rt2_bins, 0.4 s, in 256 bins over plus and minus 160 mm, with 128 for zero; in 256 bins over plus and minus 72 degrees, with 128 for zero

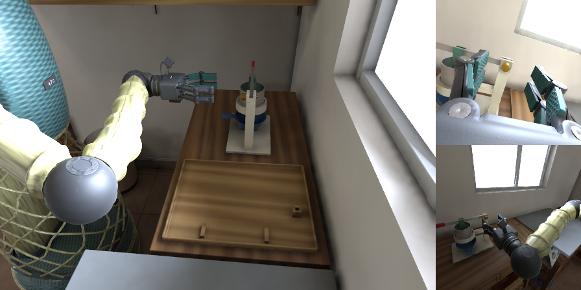R 692 24 235, 100 -1 0, -1 -100 -1, 70. Base. Camera 812 -774 655, -10 78 -62, 99 11 -2

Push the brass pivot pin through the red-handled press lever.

1 128 128 128 128 128 128 95 128 128 128
